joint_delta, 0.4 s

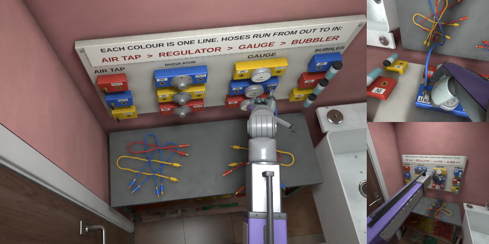R joints 16 100 100 -14 -54 -150, 749 -273 341, 78 -62 -9, 2 17 -99, 0, tips 14 42 121, 15 70 123, 7 33 70, -8 28 65, -16 31 56. Torso joints 687. Base. Camera 327 128 1277, 38 -9 -92, -24 -97 0

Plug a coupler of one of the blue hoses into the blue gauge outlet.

R500495486488501516500t500495500i500502500m500500501r500500501l500500501 B500500500
